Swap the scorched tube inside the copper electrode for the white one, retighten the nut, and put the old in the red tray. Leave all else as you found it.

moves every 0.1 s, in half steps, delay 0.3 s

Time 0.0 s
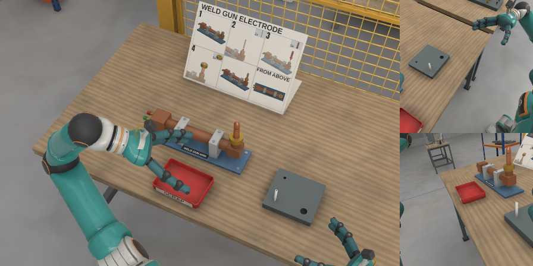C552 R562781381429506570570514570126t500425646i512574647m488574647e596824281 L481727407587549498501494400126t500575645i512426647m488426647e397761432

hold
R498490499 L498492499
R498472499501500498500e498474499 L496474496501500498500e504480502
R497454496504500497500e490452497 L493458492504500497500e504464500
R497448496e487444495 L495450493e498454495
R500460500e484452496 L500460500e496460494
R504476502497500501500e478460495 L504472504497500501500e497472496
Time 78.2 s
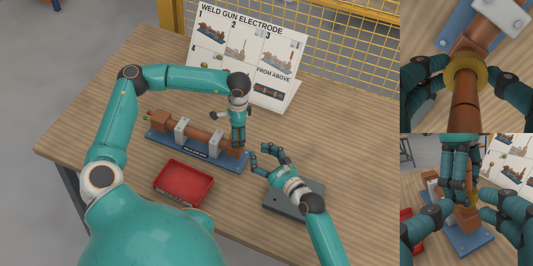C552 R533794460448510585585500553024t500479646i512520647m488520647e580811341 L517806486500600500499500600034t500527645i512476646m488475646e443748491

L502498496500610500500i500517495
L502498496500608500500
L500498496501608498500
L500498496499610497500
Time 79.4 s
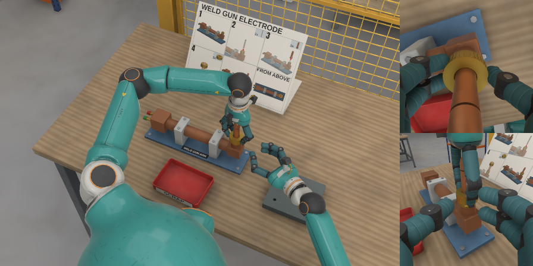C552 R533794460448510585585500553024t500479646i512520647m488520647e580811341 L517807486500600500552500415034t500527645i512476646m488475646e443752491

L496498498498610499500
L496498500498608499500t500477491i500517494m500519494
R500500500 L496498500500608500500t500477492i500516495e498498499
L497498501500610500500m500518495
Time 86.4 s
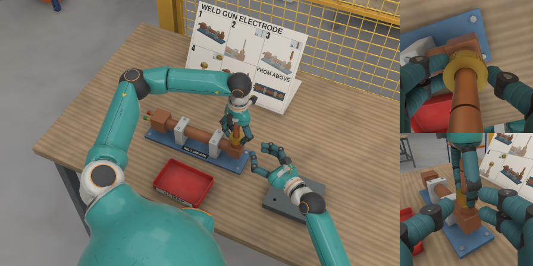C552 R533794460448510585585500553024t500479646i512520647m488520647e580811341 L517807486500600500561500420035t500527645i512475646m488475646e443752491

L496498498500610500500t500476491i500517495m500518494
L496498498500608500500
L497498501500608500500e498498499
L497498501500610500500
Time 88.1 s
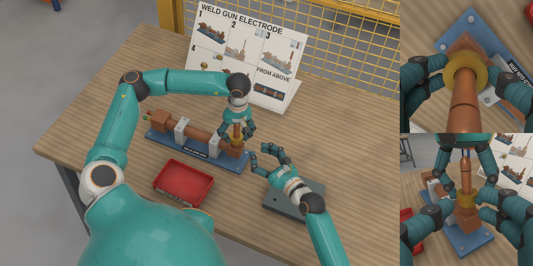C552 R533794460448510585585500553024t500479646i512520647m488520647e580810341 L517807485500600500407500464039t500529645i512473646m488472647e442754491

L500500500500392500500e500490500
L500500500500392500500
L501500498500392500500i500499500
L500500500499390502500
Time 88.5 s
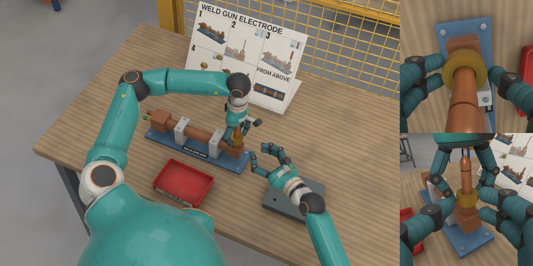C552 R533794460448510585585500553024t500479646i512520647m488520647e580810341 L517807485500600500448500415044t500531645i512470647m488470647e443754491

L500500500499390502500
L500500500500392500500
L500500500500392500500t500501500
L502500501500390500500
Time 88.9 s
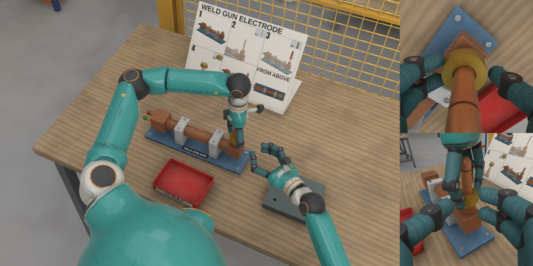C552 R533794460448510585585500553024t500479646i512520647m488520647e580811341 L517807485500600500528500404045t500531645i512470647m488470647e443752491

L502500501499390502500e501488498
L500500500499392502500
L499498502502392501500
L499500502500392500500
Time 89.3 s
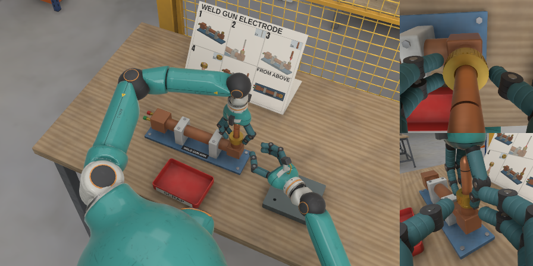C552 R533794460448510585585500553024t500479646i512520647m488520647e580811341 L517807485500600500594500466045t500532645i512469647m488470647e443751491

L500500500500390500500
L500500500499390502500
L500500500499392502500
L500500500499392502500
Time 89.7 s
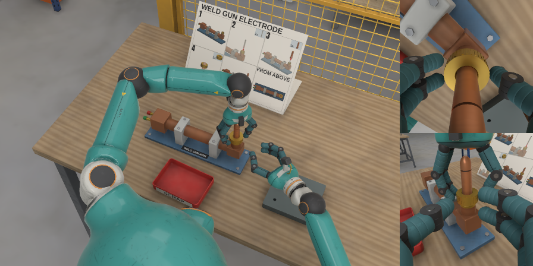C552 R533794460448510585585500553024t500479646i512520647m488520647e580811341 L517807486500600500593500537046t500532645i512469647m488470647e443750491

L500500500500392500500e501488498
L499498502502392501500
L498498499500390500500
L498500499500390500500
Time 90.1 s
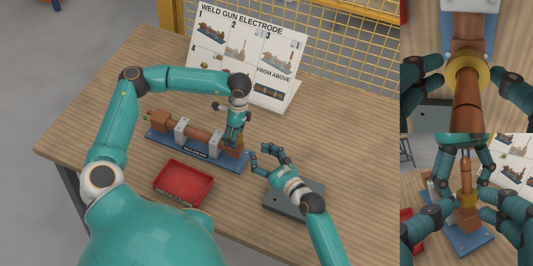C552 R533794460448510585585500553024t500479646i512520647m488520647e580811341 L517807486500600500525500597046t500532645i512469647m488470647e443748491

L500500500499392502500
L500500500499400502500
L500502500500438500500
L500500500500478500500
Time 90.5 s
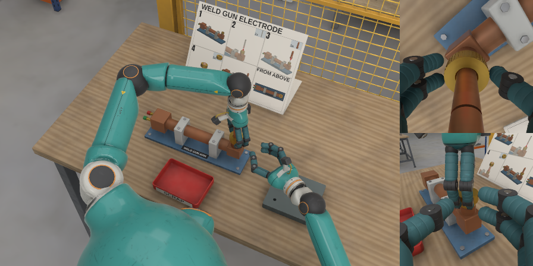C552 R533794460448510585585500553024t500479646i512520647m488520647e580811341 L517807486500600500445500584046t500532645i512469647m488470647e443747490

hold
hold
Lt500496500i500504500m500504500
L500500500500502500500t500495500i500505500m500505500
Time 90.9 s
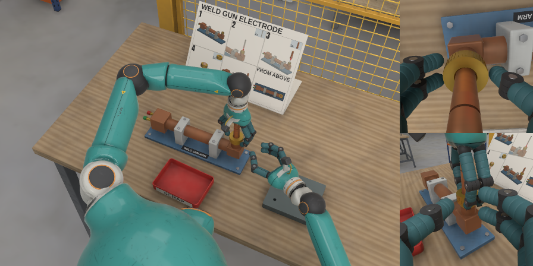C552 R533794460448510585585500553024t500479646i512520647m488520647e580811341 L517807486500600500418500557046t500532645i512469647m488470647e443746490

L500500500500504500500m500505500
L500500500500512500500t500495500i500505500m500505500
L500500500500546500500t500494499i500504499m500505499
L500500500500580500500t500483495i500511497m500513496
L500502500501600498500t500473490i500519494m500520493e500502500
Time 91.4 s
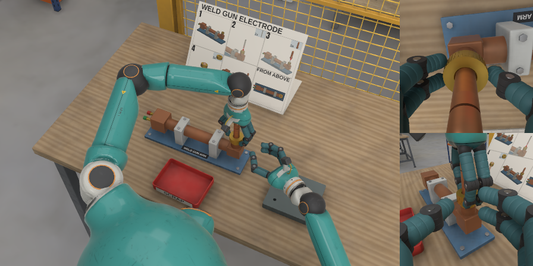C552 R533794460448510585585500553024t500479646i512520647m488520647e580811341 L517807486500600500419500558039t500529646i512473647m488472647e443746490

L502500501499608497500t500475490i500517494
L503500499500608500500t500481493i500512496m500515495
L503500499500608500500t500483494i500511497m500514496
L502500496500610500500t500481493i500512496m500515495
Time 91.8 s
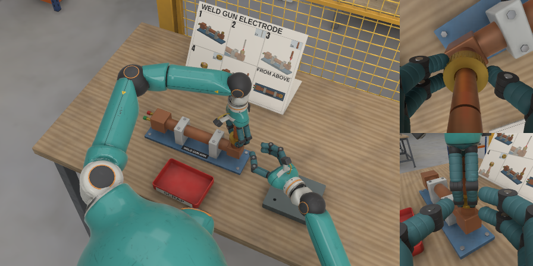C552 R533794460448510585585500553024t500479646i512520647m488520647e580810341 L517807486500600500469500595035t500527645i512476646m488474646e442747490

L502500496501610498500t500477492i500515496m500518495
L502500496498610499500t500474490i500517495m500520494
L502498496498610499500t500473489m500520493
L502500496500610500500e500500500
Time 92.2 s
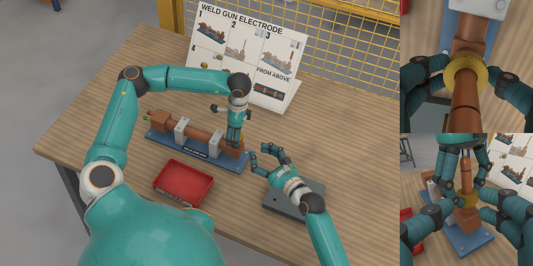C552 R533794460448510585585500553024t500479646i512520647m488520647e580810341 L517807486499600500540500592035t500527645i512476646m488474646e443749491

L500500496501608498500t500474490
L500498496501608498500
L500498496498610499500
L498500495500610500500
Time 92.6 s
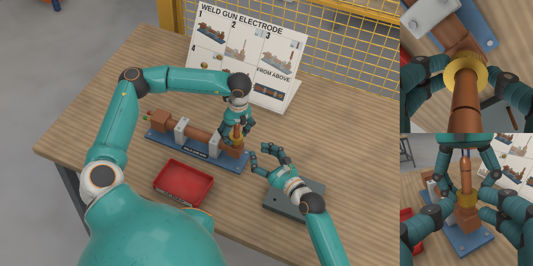C552 R533794460448510585585500553024t500479646i512520647m488520647e580810341 L517807486500600500595500532035t500527645i512476646m488474646e443750491

L498500495500610500500
L498498495500610500500
L497498496498610499500
L497500496498610499500e497498501
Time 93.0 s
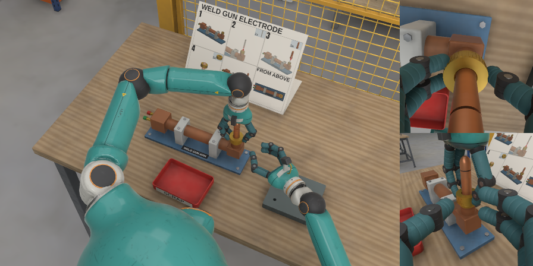C552 R533794460448510585585500553024t500479646i512520647m488520647e580810341 L517807486500600501588500452035t500527645i512476646m488474646e443752491

L497500496500608500500
L495498497500608500500
L496498498500610500500
L496500500500610500500
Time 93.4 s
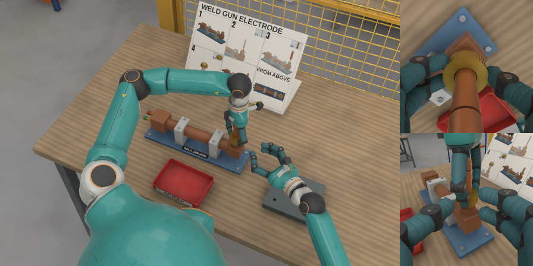C552 R533794460448510585585500553024t500479646i512520647m488520647e580811341 L518807486500600500513500401035t500527645i512476646m488474646e443752491

L496500500500608500500
L497498501500608500500t500476491m500520494
L497498501499602502500
L497500501499564502500
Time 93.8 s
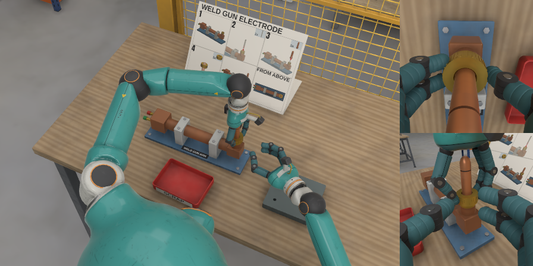C552 R533794460448510585585500553024t500479646i512520647m488520647e580811341 L517807485501600500443501418035t500526645i512475646m488474646e443754491

L499500502500522500500t500479492i500515495m500518494
Lt500481493i500513496m500516495
Lt500484495i500511497m500514496
Lt500486496i500509498m500512497
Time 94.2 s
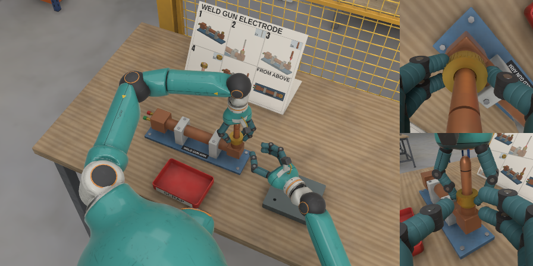C552 R533794460448510585585500553024t500479646i512520647m488520647e580810341 L517807485500600500404500473035t500527645i512475646m488474646e443755491

Lt500495499i500503499m500504499
L499498502500498500500t500501500i500499500m500499500
L499500502500496500500t500502500i500498500m500498500
L499500502500488500500t500503500i500497500m500497500
L500500500499456502500
L501500498499420502500e501490498
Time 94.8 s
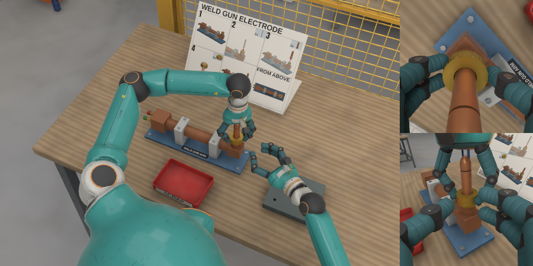C552 R533794460448510585585500553024t500479646i512520647m488520647e580811341 L517807485500600500404500472037t500528645i512474646m488472647e442755491

L501500498500400500500
L500498500500394500500t500501500i500498500
L501502498500392500500
L501500498500392500500t500501500
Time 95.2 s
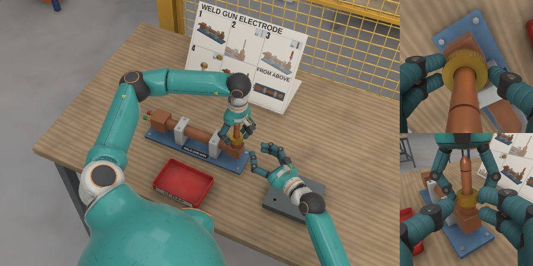C552 R533794460448510585585500553024t500479646i512520647m488520647e580810341 L517807485500600500418500442043t500530645i512471646m488470647e443754491

L500498500500392500500
L500498500499390502500t500501500
L500500500499390502500
L502500501500392500500e500490500
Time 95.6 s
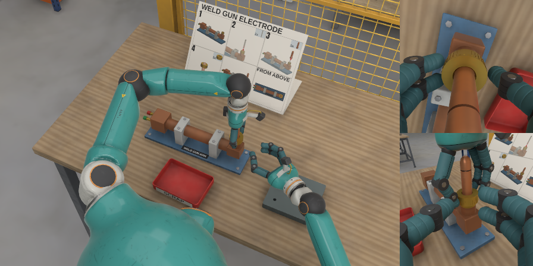C552 R533794460448510585585500553024t500479646i512520647m488520647e580810341 L517807485500600500497500400044t500531645i512470646m488470647e442753491

L502500501500392500500
L500500500500392500500
L500500500500390500500
L500500500499390502500
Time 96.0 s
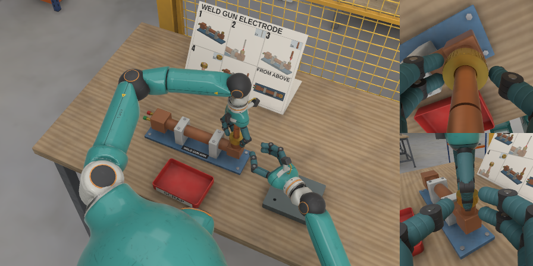C552 R533794460448510585585500553024t500479646i512520647m488520647e580811341 L517807485500600500572500430045t500532645i512469646m488470647e443752491

L499500502499392502500
L500500500501392503500
L500500500502390501500e501488498
L500500500500390500500
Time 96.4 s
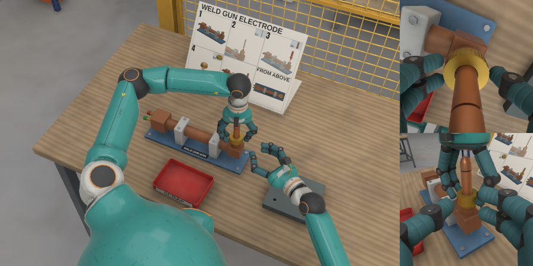C552 R533794460448510585585500553024t500479646i512520647m488520647e580811341 L517807485500600500600500496045t500532645i512469646m488470647e443751491

L499500502500392500500
L499500502499392502500
L500500500500392500500
L500500500500392500500
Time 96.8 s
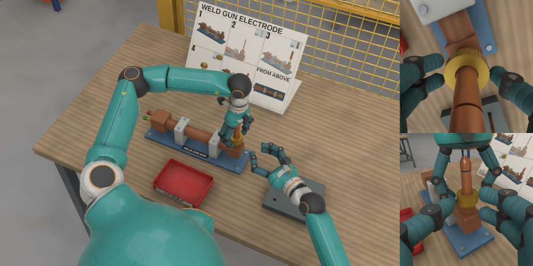C552 R533794460448510585585500553024t500479646i512520647m488520647e580811341 L517807486500600500562500578045t500532645i512469646m488470647e443749491

L500500500499390502500
L498500499499390502500e499488497
L498500499500392500500
L500498500500400500500
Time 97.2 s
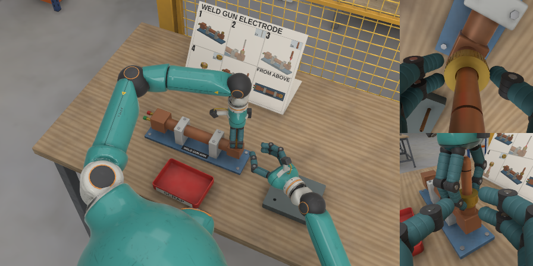C552 R533794460448510585585500553024t500479646i512520647m488520647e580811341 L517807486500600500495500600045t500532645i512469646m488470647e443748491

L500502500499438502500
L500500500500478500500
hold
L500500500
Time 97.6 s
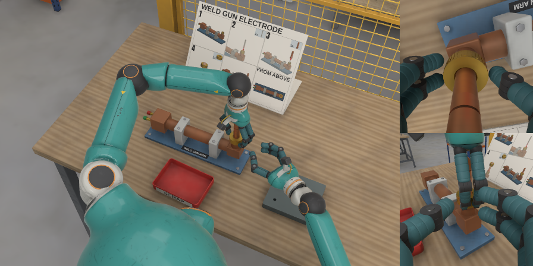C552 R533794460448510585585500553024t500479646i512520647m488520647e580810341 L517807486500600500421500561045t500532645i512469646m488470647e443746490

Lt500496500i500504500m500504500
Lt500495500i500505500m500505500
L500500500500502500500
L500500500500504500500t500501500i500505500m500505500
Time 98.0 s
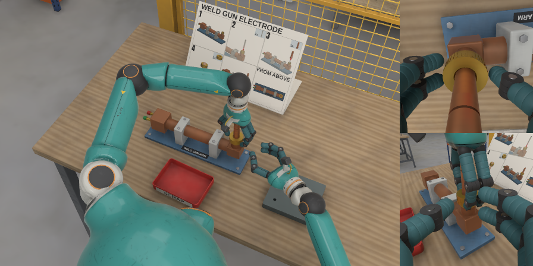C552 R533794460448510585585500553024t500479646i512520647m488520647e580810341 L517807486500600500418500557045t500532645i512469646m488470647e442746490

L500500500500512500500t500495499i500503499m500504499
L500500500500542500500t500483495i500511497m500512497
L500500500500576500500t500472490i500518494m500519494
L500500500500596500500t500471488i500520493m500521492
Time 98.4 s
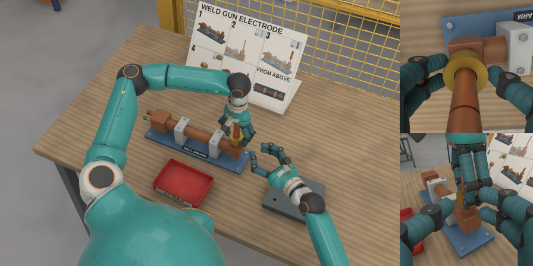C552 R533794460448510585585500553024t500479646i512520647m488520647e580810341 L517807486500600500421500561039t500530645i512474647m488474647e442747490

L501500498500606500500i500521493m500523492
L501500498500610500500t500473489m500522492
L501500498501610498500i500520494m500521494
L501500498499608497500t500474490i500519494m500521493e500500500
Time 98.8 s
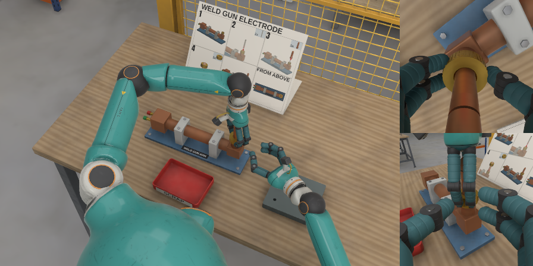C552 R533794460448510585585500553024t500479646i512520647m488520647e580810341 L517807486499600500467500594034t500526645i512475646m488474646e443748490

L502500496500608500500
L502500496500610500500m500520493
L500500496500610500500t500475490
L500500496500610500500m500520494
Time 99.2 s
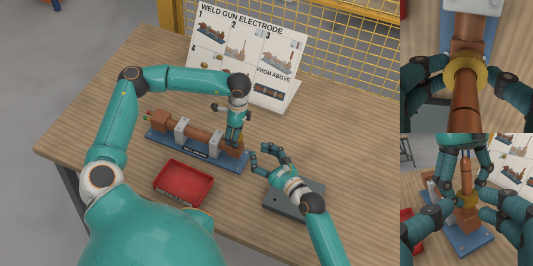C552 R533794460448510585585500553024t500479646i512520647m488520647e580810341 L517807486500600500547500588034t500527645i512476646m488475646e443749491

L500500496498610499500i500518495
L500500496498610499500
L500500496501608498500
L497500496501608498500
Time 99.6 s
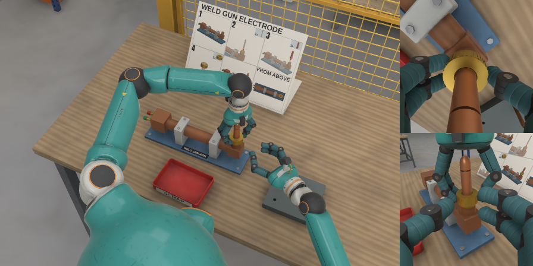C552 R533794460448510585585500553024t500479646i512520647m488520647e580810341 L517807486500600500599500514034t500527645i512475646m488475646e443751491

L497500496498610499500e497498501
L497500496500610500500
L497500496500604500500
L497500496498580499500t500476491m500519494
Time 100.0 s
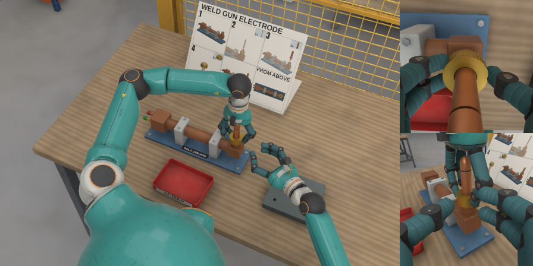C552 R533794460448510585585500553024t500479646i512520647m488520647e580810341 L517807486500600500577500436034t500526645i512475646m488475646e443752491

L496500498498556499500
L496500498500544500500
L496500498500540500500
L498500499500540500500
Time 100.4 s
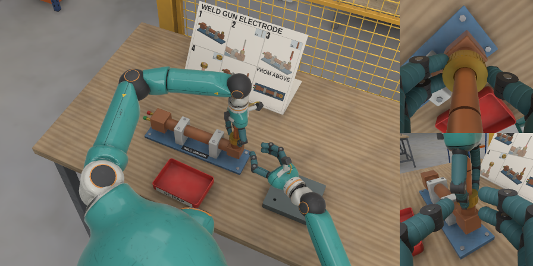C552 R533794460448510585585500553024t500479646i512520647m488520647e580810341 L517807486500600500530500404034t500526645i512475646m488474646e443752491

L498500499499542502500
L498500499497540501500
L498500499498540499500
L498498499500540500500
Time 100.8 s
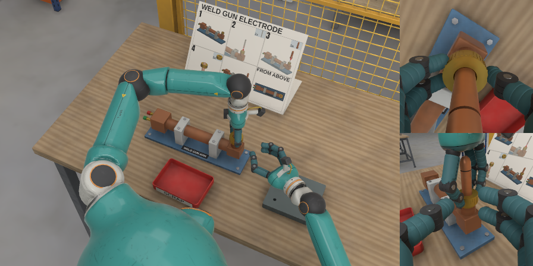C552 R533794460448510585585500553024t500479646i512520647m488520647e580810341 L517807485500600501494501400034t500526645i512475646m488474646e443753491

L498500499500542500500
L498500499500542500500
L498498499500540500500
L498500499500540500500
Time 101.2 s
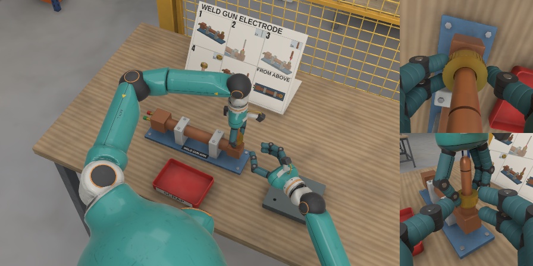C552 R533794460448510585585500553024t500479646i512520647m488520647e580810341 L517807485500600500467500405034t500526645i512475646m488474646e443754491

L498500499498538499500
L497498501497530501500
L498500499499520502500t500477492i500518494
L498500499500514500500
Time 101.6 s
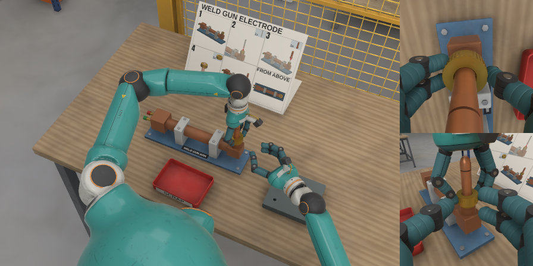C552 R533794460448510585585500553024t500479646i512520647m488520647e580810341 L517808485501600501440501420034t500526645i512475646m488474646e442754491

L498498499500512500500
L498500499499512502500
L498500499499516502500
L498500499500526500500
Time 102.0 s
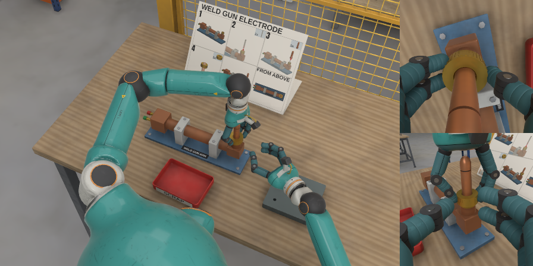C552 R533794460448510585585500553024t500479646i512520647m488520647e580810341 L517808485501600500428501430034t500526645i512475646m488474646e442754491

L498500499500534500500
L498498499500528500500
L500500500500520500500
L500500500500516500500
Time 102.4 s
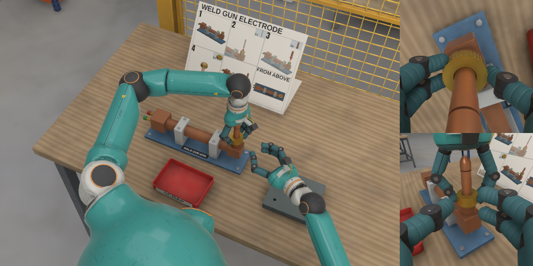C552 R533794460448510585585500553024t500479646i512520647m488520647e580810341 L517808485501600500418500443034t500526645i512475646m488474646e442755491

L498498499499514502500
L500500500499514502500
L500500500500516500500
L500500500500494500500
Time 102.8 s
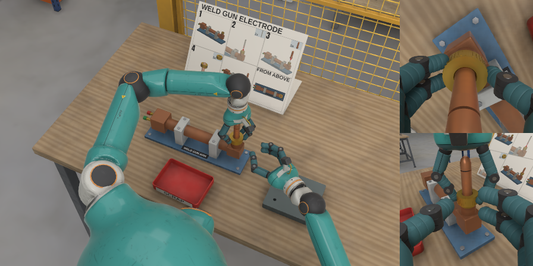C552 R533794460448510585585500553024t500479646i512520647m488520647e580810341 L517808485500600500410500456034t500526645i512475646m488474646e443755491

L500500500500488500500
hold
hold
hold
